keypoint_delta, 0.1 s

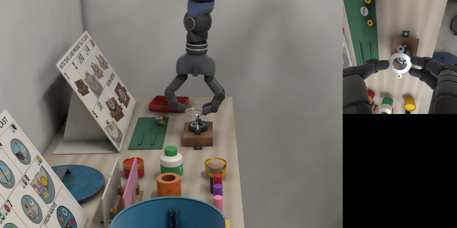R 39 573 1521, -7 100 2, 100 7 -7, 47, tips 0 -36 160, 15 33 160, -15 33 160. Base. Camera 1459, -2 36 93, 100 5 0

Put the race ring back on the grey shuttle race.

R501512503530504495501496497t500505498i500495498m500495498 B500500500
